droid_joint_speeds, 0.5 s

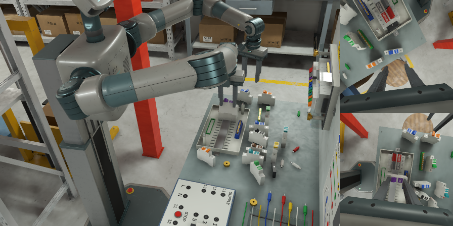R joints 105 -3 -109 94 -76 64 8, 515 163 136, 1 10 -99, 99 -11 0, 44. L joints 95 60 -101 98 -89 83 -80, 598 419 112, 0 0 -100, -89 46 0, 58. Torso joints 769. Base. Camera 624 -988 977, -25 76 -61, 97 24 -9

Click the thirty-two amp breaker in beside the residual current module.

[-0.10, -0.06, -0.06, -0.05, -0.08, -0.05, 0.01, 0.76, 0.00, 0.00, 0.00, 0.00, 0.00, 0.00, 0.00, 0.54, 0.000, 0.000, 0.000, 0.000]
